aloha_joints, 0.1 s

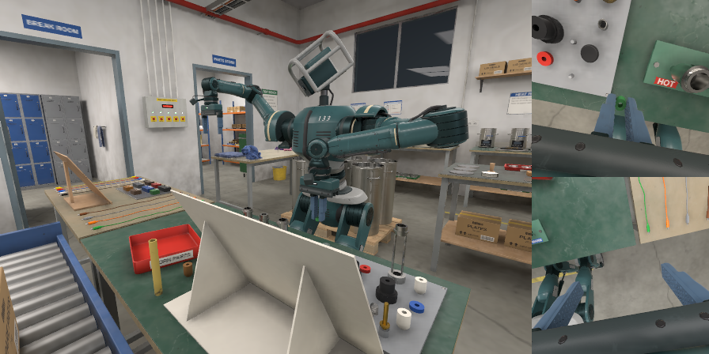R joints 24 130 -12 111 130 -91 9, 285 -437 363, 0 0 -100, 0 -100 0, 110. L joints 96 53 -106 129 -94 79 -104, 343 186 114, 0 0 -100, 0 -100 0, 15. Torso joints 376. Base. Camera 984 591 395, -70 -68 -20, -70 72 -2
[1.676, 0.931, -1.841, 2.251, -1.639, 1.386, -1.824, 0.14, 0.421, 2.275, -0.206, 1.944, 2.270, -1.596, 0.155, 1.00, 0.376, 0.000, 0.000, 0.000]

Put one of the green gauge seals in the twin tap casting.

[1.663, 0.732, -1.793, 2.155, -1.602, 1.395, -1.723, 0.11, 0.423, 2.274, -0.208, 1.947, 2.269, -1.594, 0.156, 1.00, 0.376, 0.000, 0.000, 0.000]
